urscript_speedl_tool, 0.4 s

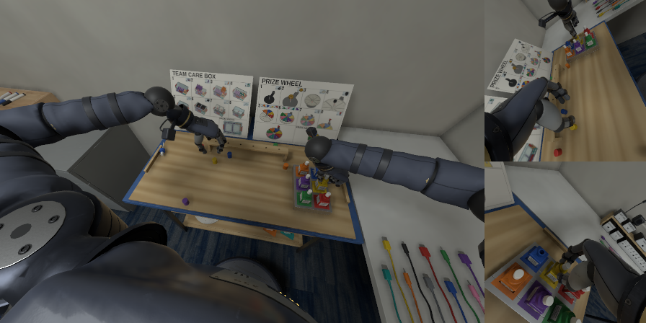R 314 527 317, 0 100 1, 100 0 4, 17, tips 15 31 124, 24 64 125, 7 62 124, -10 43 56, -22 41 51. L -109 434 385, -1 100 0, -98 0 -21, 34, tips 15 -22 125, 23 -71 125, 6 -71 126, -10 -40 66, -22 -39 60. Base. Head 23 53. Camera 626, 0 79 61, 100 0 0

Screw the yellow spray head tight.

speedl(in_tool([-0.002, -0.001, 0.000, -0.01, 0.01, 0.87]), a=5) # right
rq_move(245) # right
set_thumb([-0.008, -0.048, 0.015]) # right
set_index([0.007, 0.028, 0.008]) # right
set_middle([0.003, 0.020, 0.008]) # right
set_ring([0.000, 0.000, 0.000]) # right
set_little([0.000, 0.000, 0.000]) # right
speedl(in_tool([0.000, 0.000, 0.000, 0.00, 0.00, 0.00]), a=5) # left
rq_move(164) # left
set_thumb([0.000, 0.000, 0.000]) # left
set_index([0.000, 0.000, 0.000]) # left
set_middle([0.000, 0.000, 0.000]) # left
set_ring([0.000, 0.000, 0.000]) # left
set_little([0.000, 0.000, 0.000]) # left
set_base([0.000, 0.000, 0.000])
set_head([0.00, 0.00])
